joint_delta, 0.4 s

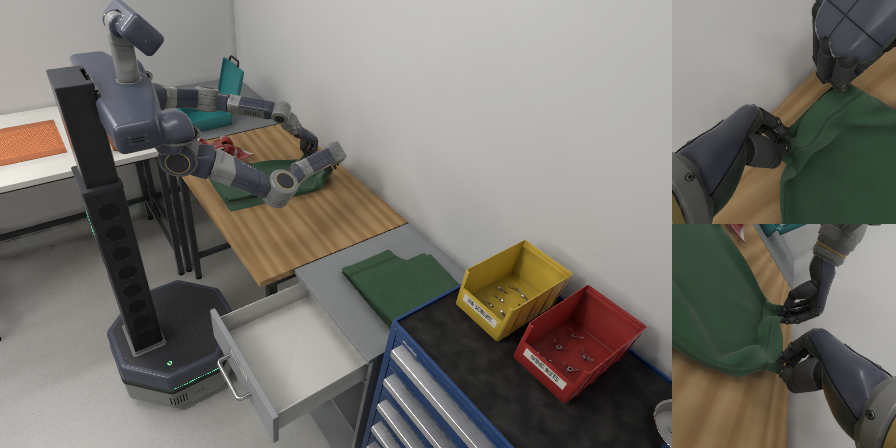R joints 24 68 -73 46 104 -51 -85, 687 -91 870, 38 11 -92, 14 97 18, 0, tips 15 49 120, 22 59 126, 5 49 122, -13 50 122, -28 52 109. L joints 14 71 -80 57 46 -58 38, 675 51 862, -1 1 -100, -99 17 1, 0, tips 17 -49 120, 24 -58 126, 4 -54 124, -13 -51 122, -28 -52 110. Torso joints 555. Base. Camera -215 -1338 1857, 47 61 -63, 83 -56 8

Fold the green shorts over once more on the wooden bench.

R512501496523493498527500t505527483i498473488m500497498r500500500l500500500 L513503503523501493497500t504473483i495525489m501509496r500501500l500500500 B500500500
